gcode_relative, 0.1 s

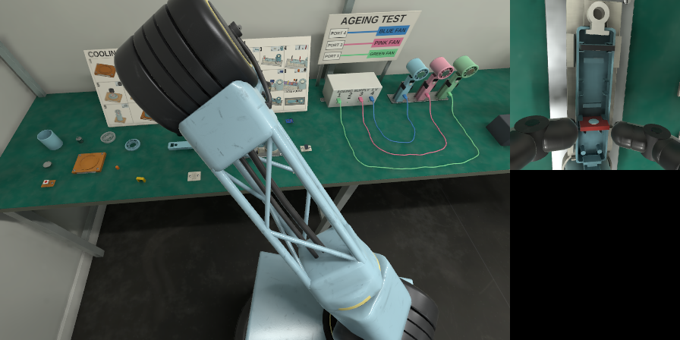R 623 339 49, 15 6 -99, 95 25 16, 28, tips 0 -27 157, 30 124 158, 0 24 160, -30 123 158. Camera 9 216 796, 54 10 -83, 18 -98 0

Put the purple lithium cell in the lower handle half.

G91 G1 X0.2 Y-0.3 Z4.9 A0.0 B-0.2 C0.2 S35.2
M100 (thumb) 0.0 -3.0 0.5
M100 (middle) 0.0 3.4 0.0
